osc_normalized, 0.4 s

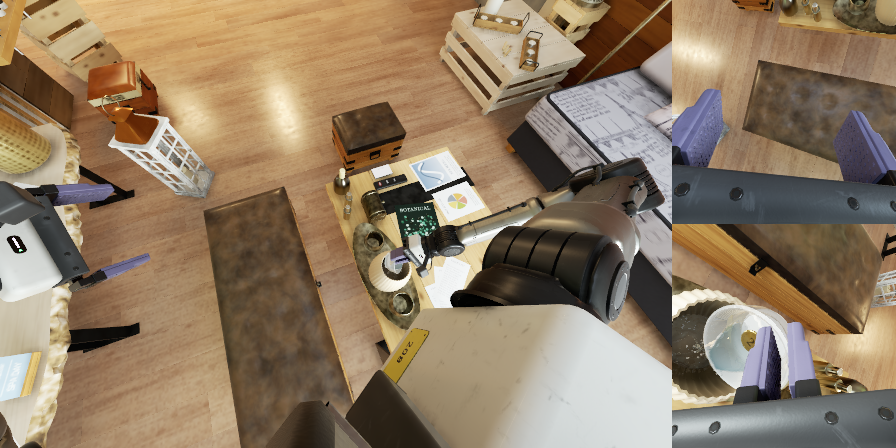R 159 -303 284, 48 60 -64, 75 10 65, 10. L 496 79 739, 9 -67 -73, -84 35 -42, 94. Camera 197 -42 1029, 24 -27 -93, -75 -66 0

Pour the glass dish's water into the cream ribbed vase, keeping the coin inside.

[-0.032, -0.012, 0.005, 0.051, -0.133, 0.000, 1.00, 0.000, 0.000, 0.000, 0.000, 0.000, 0.000, -1.00]
